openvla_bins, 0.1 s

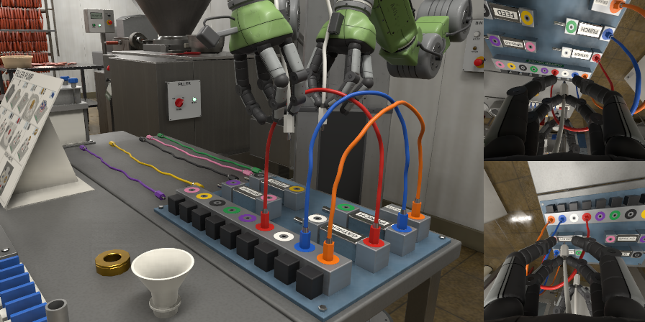R 53 -74 605, 27 94 22, -53 -5 85, 22, tips 18 -19 147, 18 19 147, -18 10 146, -18 -9 146. L 147 -98 699, -23 97 4, 73 20 -65, 23, tips 18 19 147, 18 -19 147, -18 -10 147, -18 9 146. Base. Camera 355, 0 -96 -29

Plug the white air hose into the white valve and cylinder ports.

127 147 133 138 129 128 44 128 128 128 128 128 128 128 128 128 128 128 128 127 146 134 129 129 128 47 128 128 128 128 128 128 128 128 128 128 128 128 128 128 128
